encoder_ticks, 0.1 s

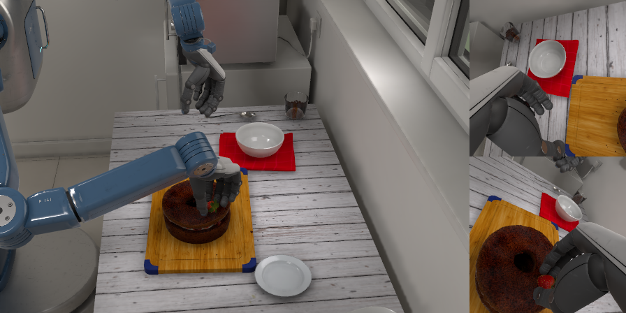R joints 20 57 -16 101 -92 77 132, 645 -424 114, 0 0 -100, 41 91 0, 27, tips 23 41 177, 30 87 177, 6 91 178, -18 84 173, -39 87 155. L joints 89 11 -90 96 79 -96 121, 635 -136 239, -35 -25 -90, -72 -54 43, 64, tips 21 -24 176, 30 -109 178, 6 -109 178, -18 -110 173, -39 -112 155. Torso joints 404. Camera 567 -1673 1145, 10 81 -57, 99 -11 1
2278,2700,1871,3194,998,2921,3549,27,23,41,177,30,87,177,6,91,178,-18,84,173,-39,87,155,3065,2169,1027,3136,2950,952,3426,64,21,-24,176,30,-109,178,6,-109,178,-18,-110,173,-39,-112,155,404

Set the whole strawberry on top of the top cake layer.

2278,2700,1871,3193,998,2921,3548,25,23,42,177,30,87,177,6,90,178,-18,84,173,-39,87,155,3065,2169,1027,3136,2950,952,3426,63,21,-24,176,30,-108,178,6,-110,178,-18,-110,173,-39,-112,155,404
